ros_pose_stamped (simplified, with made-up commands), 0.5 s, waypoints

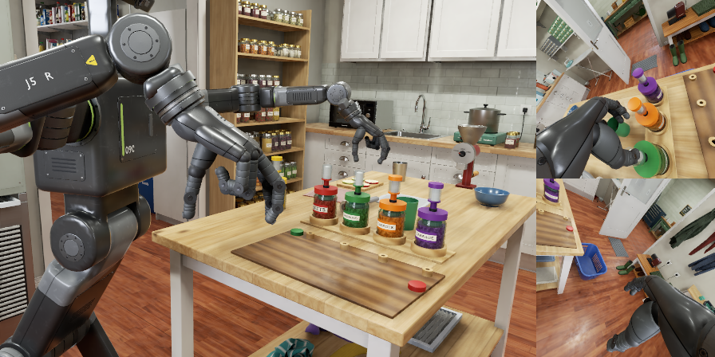R 415 -363 316, 0 0 -100, 97 26 0, 91, tips 15 -6 124, 24 100 125, 6 100 125, -10 41 66, -21 39 60. L 564 501 257, 0 0 -100, -100 -6 0, 56, tips 15 -11 124, 24 -82 125, 6 -82 125, -10 -41 65, -22 -39 59. Base. Camera 596 -880 480, -24 95 -21, 97 25 3
right_pose: {position: {x: 0.4151, y: -0.3627, z: 0.3162}, orientation: {x: -0.610, y: -0.792, z: 0.000, w: 0.001}}
right_gripper: {position: 0.0906}
right_thumb: {thumb_x: 0.0148, thumb_y: -0.0058, thumb_z: 0.1243}
right_index: {index_x: 0.0238, index_y: 0.0997, index_z: 0.1251}
right_middle: {middle_x: 0.0059, middle_y: 0.0998, middle_z: 0.1250}
right_ring: {ring_x: -0.0100, ring_y: 0.0407, ring_z: 0.0660}
right_little: {little_x: -0.0212, little_y: 0.0392, little_z: 0.0599}
left_pose: {position: {x: 0.5641, y: 0.5012, z: 0.2574}, orientation: {x: -0.729, y: 0.685, z: 0.001, w: 0.000}}
left_gripper: {position: 0.0562}
left_thumb: {thumb_x: 0.0147, thumb_y: -0.0108, thumb_z: 0.1242}
left_index: {index_x: 0.0241, index_y: -0.0820, index_z: 0.1254}
left_middle: {middle_x: 0.0061, middle_y: -0.0820, middle_z: 0.1253}
left_ring: {ring_x: -0.0098, ring_y: -0.0409, ring_z: 0.0646}
left_little: {little_x: -0.0215, little_y: -0.0388, little_z: 0.0587}
base: {forward: 0.0000, left: 0.0000, turn_left: 0.000}

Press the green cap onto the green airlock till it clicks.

right_pose: {position: {x: 0.4154, y: -0.3628, z: 0.3160}, orientation: {x: -0.610, y: -0.792, z: 0.000, w: 0.001}}
right_gripper: {position: 0.0911}
right_thumb: {thumb_x: 0.0148, thumb_y: -0.0061, thumb_z: 0.1246}
right_middle: {middle_x: 0.0063, middle_y: 0.1003, middle_z: 0.1250}
right_ring: {ring_x: -0.0101, ring_y: 0.0407, ring_z: 0.0657}
right_little: {little_x: -0.0209, little_y: 0.0392, little_z: 0.0600}
left_pose: {position: {x: 0.5345, y: 0.5082, z: 0.2531}, orientation: {x: -0.721, y: 0.693, z: 0.002, w: -0.001}}
left_gripper: {position: 0.0563}
left_thumb: {thumb_x: 0.0146, thumb_y: -0.0108, thumb_z: 0.1241}
left_index: {index_x: 0.0240, index_y: -0.0822, index_z: 0.1254}
left_middle: {middle_x: 0.0060, middle_y: -0.0818, middle_z: 0.1253}
left_ring: {ring_x: -0.0098, ring_y: -0.0398, ring_z: 0.0660}
left_little: {little_x: -0.0215, little_y: -0.0389, little_z: 0.0594}
base: {forward: -0.0001, left: 0.0000, turn_left: 0.000}
